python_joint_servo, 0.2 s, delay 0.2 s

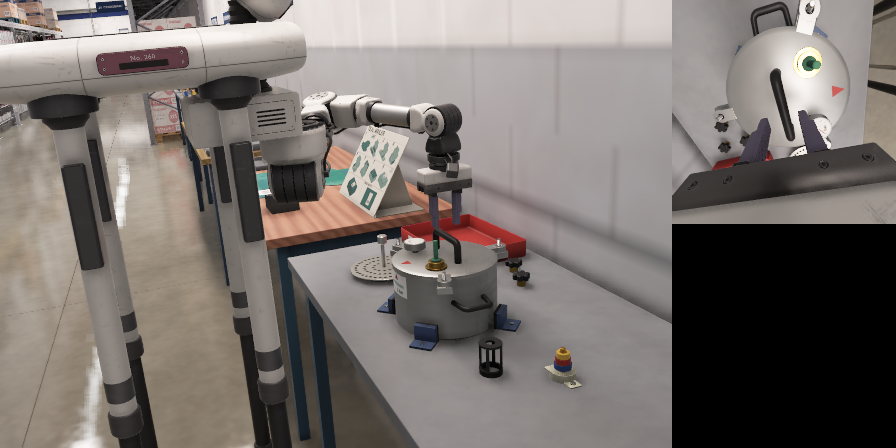R joints -70 102 81 136 76 88 -156, 567 4 234, 0 1 -100, -100 1 0, 40. Torso joints 685. Base. Camera -26 -1242 660, 25 92 -29, 95 -29 -9
arm.servo_j([-1.226, 1.779, 1.419, 2.375, 1.319, 1.531, -2.719])
arm.gripper.move(0.040)
torso.move(0.685)
base.move(0.000, 0.000, 0.000)

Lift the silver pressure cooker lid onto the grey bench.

arm.servo_j([-1.218, 1.755, 1.469, 2.385, 1.371, 1.513, -2.731])
